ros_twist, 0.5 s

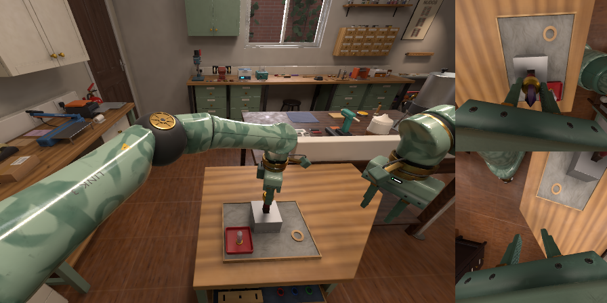R 515 -243 227, 0 0 -100, 67 74 0, 40. L 565 7 146, -1 -1 -100, -100 -5 1, 35. Base. Camera 149 24 580, 80 23 -56, 28 -96 0

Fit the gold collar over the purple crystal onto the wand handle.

right_twist: {linear: {x: 0.000, y: 0.000, z: 0.000}, angular: {x: 0.00, y: 0.00, z: 0.00}}
right_gripper: {position: 0.040}
left_twist: {linear: {x: -0.002, y: 0.001, z: -0.002}, angular: {x: -0.03, y: -0.01, z: -1.79}}
left_gripper: {position: 0.000}
cmd_vel: {linear: {x: 0.000, y: 0.000}, angular: {z: 0.000}}
